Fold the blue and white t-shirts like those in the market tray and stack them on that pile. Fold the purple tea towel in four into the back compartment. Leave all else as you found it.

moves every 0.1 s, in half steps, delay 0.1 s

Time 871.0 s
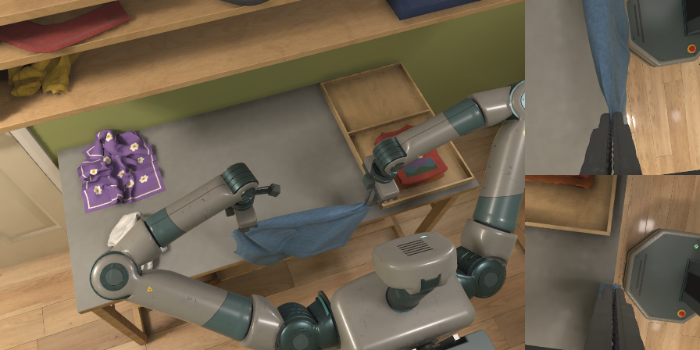C560 R568814405500600500527500404003e646720424 L473804383500600499526499404004e408743331

R483544563 L475558588502502501500e504530549
R483542563502502501500 L476558585e505528547
R484542561502504501500 L476558580502504501500e506528546
R484540561502506501500 L477558578502506501500e505528543
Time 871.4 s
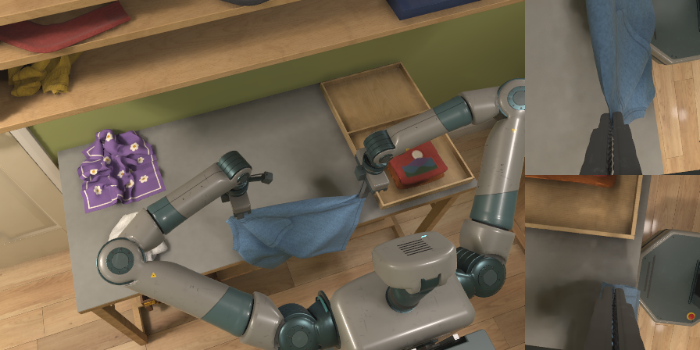C560 R565821416500600499526499403003e644726428 L469814397500600499525499403004e409748339

R485540560502506501500 L476558576
R483540559502506501500 L477556574502506501500
R482538561502506501500 L477556574502506501500
R481538562 L479554575
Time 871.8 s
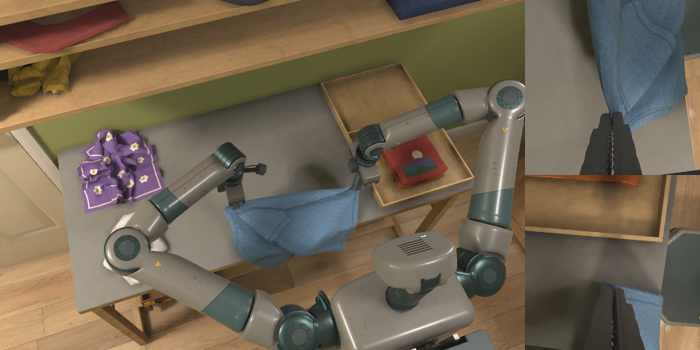C560 R562828426500600499522499403003e642732432 L466823410500600499522499402004e410753346

R482536565502506501500 L477554574502506501500
R481538567500506500500 L476554576504506502500e516526547
R480538569502506501500 L476554576504506502500e518526548
R479540570502506501500 L476552577502506501500e520528549
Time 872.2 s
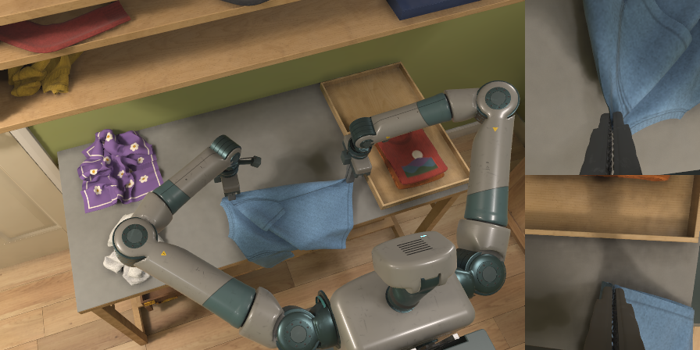C560 R559834437500600499519499402003e639738435 L462833422500600499519499402004e413757354

R478542572502506501500 L477550578502506501500e524528553
R478542572 L478548577502506501500e525528551
R483536563500504500500 L482540565
R486526549502504501500 L486530549502504501500
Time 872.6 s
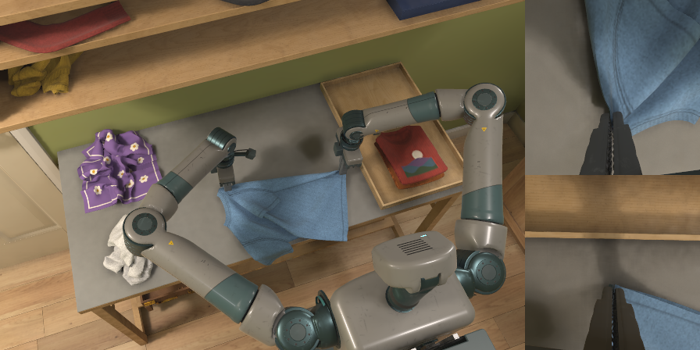C560 R555841448500600499517499401003e634744438 L458841435500600499516499401004e417762362

R492516529 L492516529
hold
hold
L500498500
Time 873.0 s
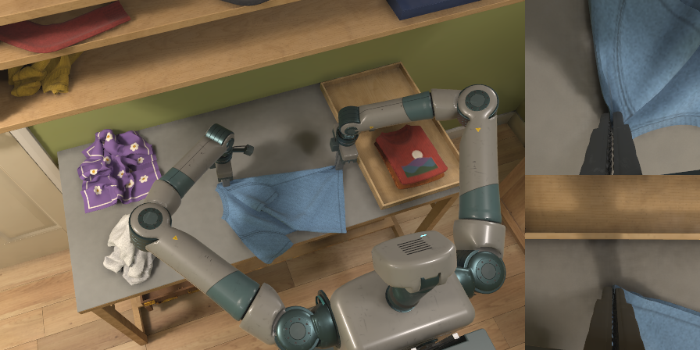C560 R554843452500600500515500401003e633746439 L457843438500600500515500401004e418763364

hold
hold
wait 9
R503498499500500500510 L501498498500500500510
L501498498500500500509
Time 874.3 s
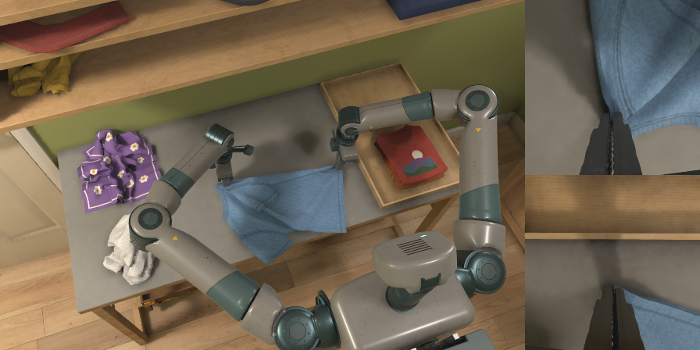C560 R554843452500600500515500401003e633746439 L457843438500600500515500401005e418763364

hold
hold
hold
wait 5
R499492497500500500516 L501490498500498500516
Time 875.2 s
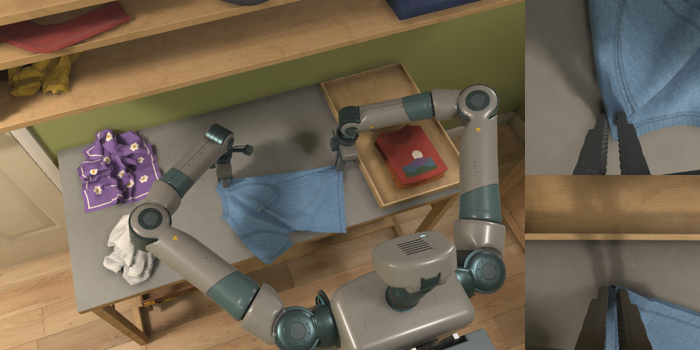C560 R554843452500600500515500401013e633746439 L457843438500600500515500401013e418763364

R499480497500502500500 L502478496500490500500
R493462496500506500513e490478493 L503460495503480499503
R485446494500510500500 L505446487503468499500
R475440492500514500500 L507444481500460500500
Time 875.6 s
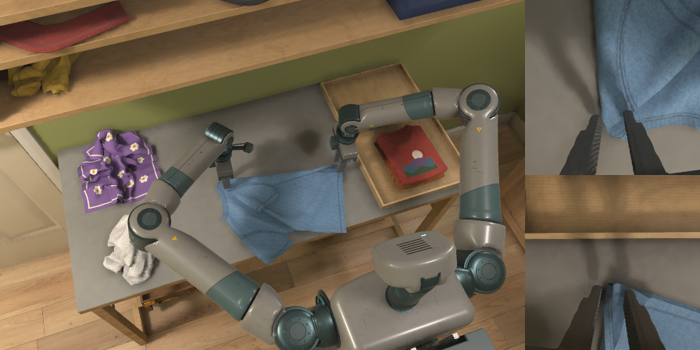C560 R553839452500600500513500401030e632743438 L457839438500600500524500403030e417761363

R467452490500516500500 L508456475500456500500e498474487
R461466489500518500500 L510474472500454500500e496480487
R455480488500520500500 L511484465500454500500e493484483
R448484487500520500500 L514490460498452499500e491490482
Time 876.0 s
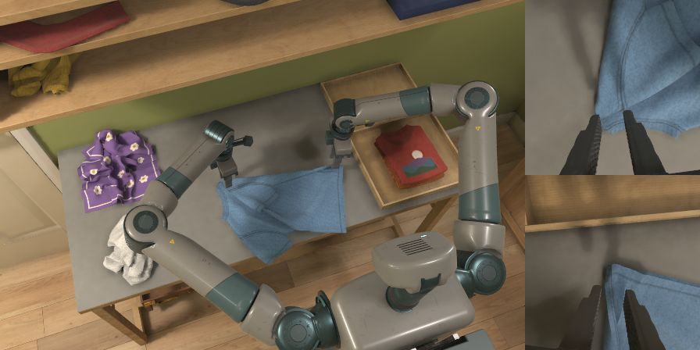C560 R547832451500600500503500400030e627739437 L458833434500600501547501412030e416757359

R442484486500520500500 L514490455498452499500e490490479
R439486484500520500500 L515490454500452500500
R436488485500520500500 L517492450500454500500
R432490483502520501500 L518492448500454500500
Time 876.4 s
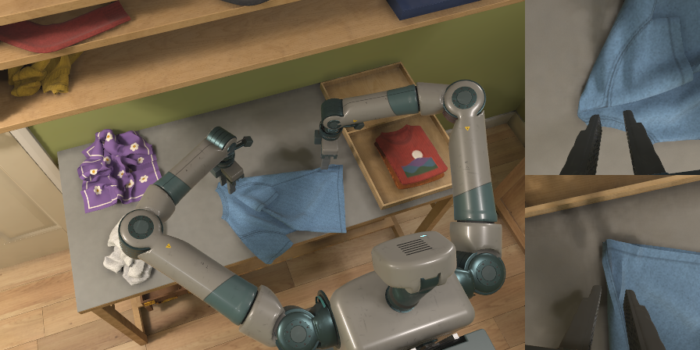C560 R537830449501600499492499400030e617737436 L460832427500600501569501428030e414755355

R430490484502520501500 L518494448498454499500
R428492483502520501500 L518494448498454499500
R428494483500518500500 L516496447498454499500
R429496481499518502500e427502489 L516496447500452500500
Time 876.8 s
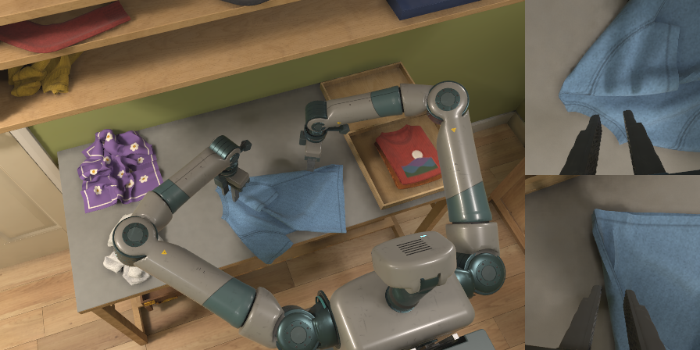C560 R525829446501600500481500402030e606737435 L463831418500600500585500448030e412755350

R430496479499518502500 L517496450500452500500
R431496480502520501500 L518496453500452500500
R434496479502520501500 L517496455498454499500e494492481
R434498479502520501497 L516498456498454499500e494490481
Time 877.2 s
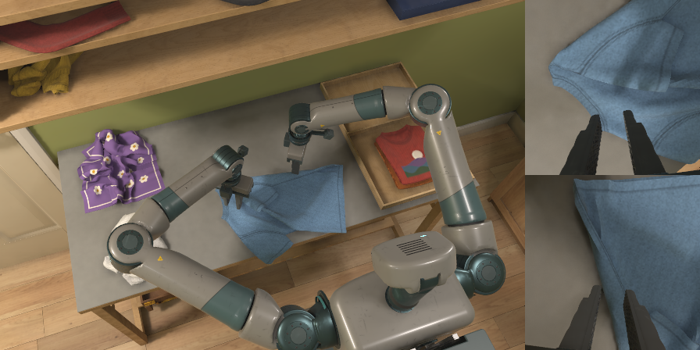C560 R514829443501600500470500404030e594736433 L465831411500600501596500472030e410754346

R435500478501518503500 L515500458498454499500
R435502478499518502500 L516502461500454500500
R433504477500518500500 L518502462500452500500
R433506477500518500500 L519504463500452500500
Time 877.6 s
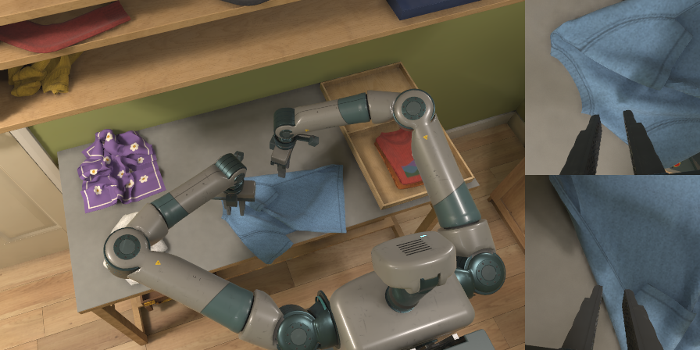C560 R503829440500600499461499408027e584738430 L467832404500600501600500498030e409752343

R433508477502518501500 L519504463498452499500
R433510477502520501500 L518506464498454499500
R431510476502520501500 L518508464498454499500
R430512475500520500500 L518510464500454500500
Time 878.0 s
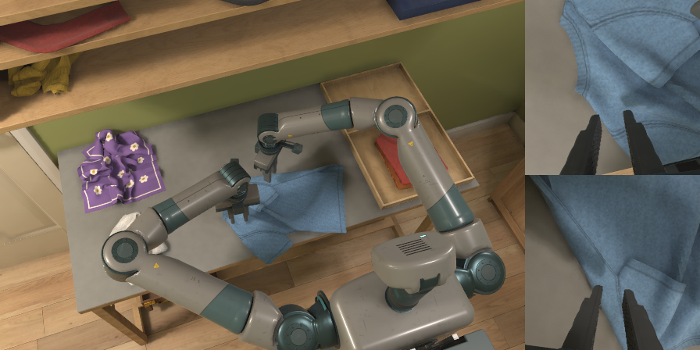C560 R491831437501600500451500413027e573741426 L470833399500600500597500525030e408752341

R431514473501518503500 L518510466500454500500e497498492
R431516473501518503500 L519510467500454500500e498498495
R431518473501518503500 L519512467500452500500e498498495
R434516475500516500500 L520512470500456500500e497500496
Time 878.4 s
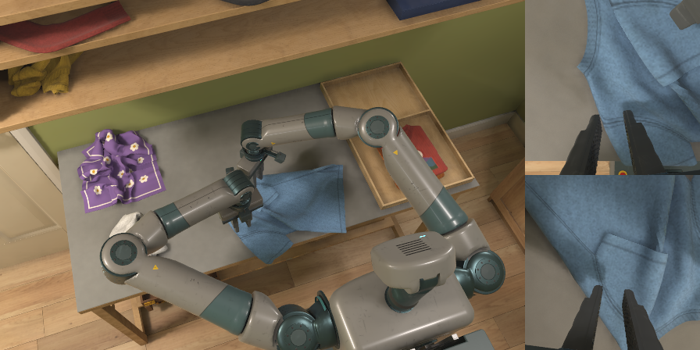C560 R481833433500600500443500418027e564744423 L472835394500600500589500546030e408752340

R446514479500514500500 L516510474500464500500
R463510485502510501500 L511506483500476500500
R480506490 L507502490500486500500
hold
